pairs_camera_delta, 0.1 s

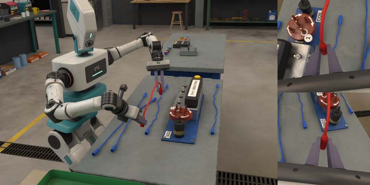R 15 131 1373, 50 38 78, 79 16 -59, 17. L 124 -16 1720, 8 98 -16, -100 8 -1, 17. Base. Camera 826, -4 -92 -38

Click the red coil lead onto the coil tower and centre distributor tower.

R: position x=+21 y=-13 z=+17 rotation rx=+6.7 ry=+5.1 rz=-0.5 grip=-17 | L: position x=+15 y=-6 z=-3 rotation rx=-6.9 ry=-4.5 rz=+0.4 grip=-17 | base forward=+0 left=+0 turn_left=+0.0
